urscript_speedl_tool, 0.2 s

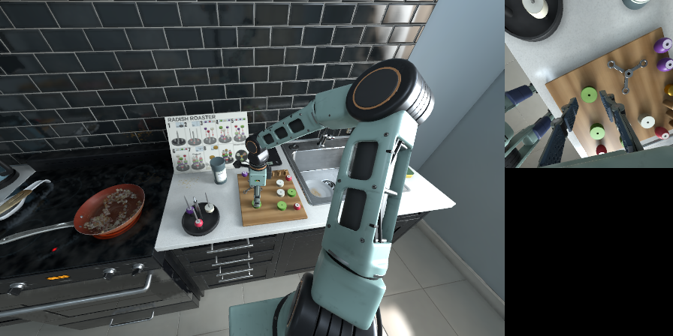R 20 601 481, 0 100 0, 4 0 100, 52. Base. Camera 670, 0 67 74, 100 0 0

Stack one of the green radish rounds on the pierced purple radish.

speedl(in_tool([0.004, 0.004, 0.081, 0.00, 0.00, 0.00]), a=5)
rq_move(159)
set_base([0.000, 0.000, 0.00])
